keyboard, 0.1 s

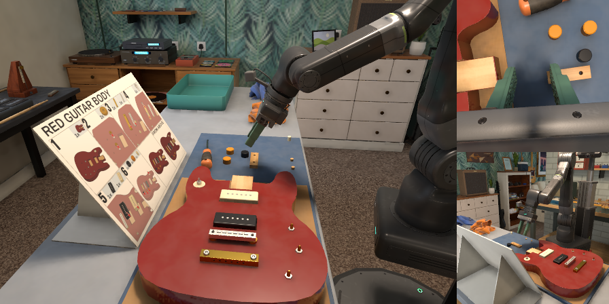R 62 349 744, -46 89 8, 18 1 98, 40. Camera 471, 0 47 88, 100 0 0

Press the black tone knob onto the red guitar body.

> d3 f7 w21 e1
